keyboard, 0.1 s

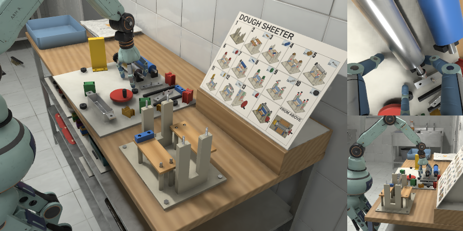R -157 627 1216, 13 99 8, 87 -8 -48, 95, tips 0 -59 146, 42 25 146, -50 29 147. Base. Camera 660, 1 56 83, 100 -2 0

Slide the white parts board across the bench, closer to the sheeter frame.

> z3 index 1 1 -1
